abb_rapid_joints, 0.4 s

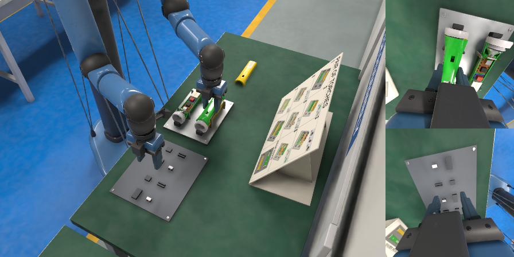R joints 22 14 96 0 -110 62, 481 -381 100, 0 0 -100, -100 -10 0, 50. L joints -34 25 73 -2 -99 -51, 500 -57 63, -1 4 -100, -100 -10 0, 34. Torso joints 717. Base. Camera 943 -802 940, -38 54 -75, 83 56 -2
T_ROB_R: MoveAbsJ [22.4,13.8,95.9,0.1,-109.7,62.1], vmax, fine, tool0;
T_ROB_R: g_MoveTo 50.4;
T_ROB_L: MoveAbsJ [-33.7,24.8,72.7,-1.5,-99.0,-51.0], vmax, fine, tool0;
T_ROB_L: g_MoveTo 34.4;
Set_torso [717.2];
Set_base [0.0,0.0,0.0];

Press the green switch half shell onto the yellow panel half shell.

T_ROB_L: MoveAbsJ [-33.3,23.8,73.2,-0.6,-97.1,-51.2], vmax, fine, tool0;
T_ROB_L: g_MoveTo 23.3;
Set_base [0.1,-0.1,0.0];
